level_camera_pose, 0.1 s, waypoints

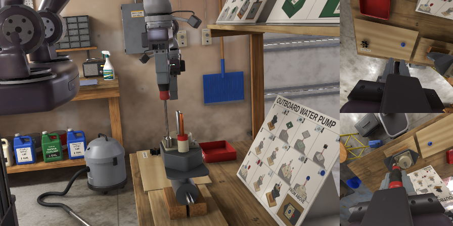R -25 143 984, 0 100 -1, 12 1 99, 30. L -8 250 1305, 0 100 0, 14 0 -99, 19. Base. Camera 533, -2 23 97, 100 7 0
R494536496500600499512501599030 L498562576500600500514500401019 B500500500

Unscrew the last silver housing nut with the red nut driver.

R494536496500600499488501599021 L498562576501600500514500401019 B501500500
